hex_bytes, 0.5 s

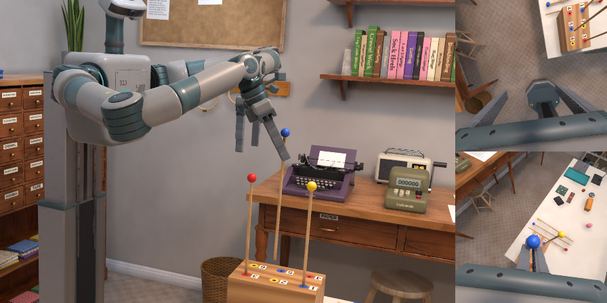R 167 266 1398, 49 87 4, 7 0 -100, 7. L 82 302 1726, 0 100 0, -41 0 -91, 128. Camera 705, 1 19 98, 100 -5 0

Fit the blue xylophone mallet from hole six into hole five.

80881D87D800800800FFF7FD7FD7FF800800800000
